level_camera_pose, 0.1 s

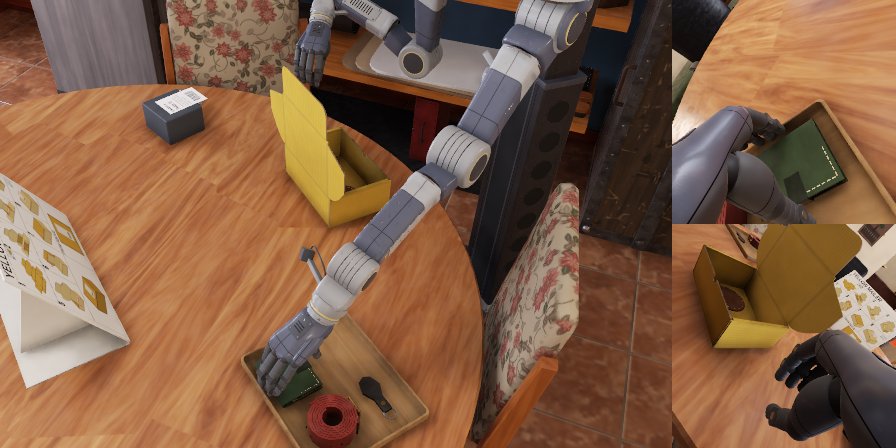R -30 900 1523, -6 97 -24, -23 -25 -94, 26, tips 15 26 124, 21 67 125, 4 67 125, -13 68 122, -27 70 110. L -61 1008 705, -2 100 -1, 83 2 55, 95, tips 15 8 124, 21 -102 125, 4 -102 126, -13 -102 122, -28 -100 105. Base. Camera 1038, 1 68 73, 100 -2 0
R492725631494597476477475406026t500500500i500500500m500500500r500500500l500500500 L485752426498600499583502555095t500500500i500500500m500500500r500500500l500500500 B500500500

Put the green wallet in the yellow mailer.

R492725631494597475477475406027l500499500 L487752428498600500583502555095i500501500m500501500l500498499
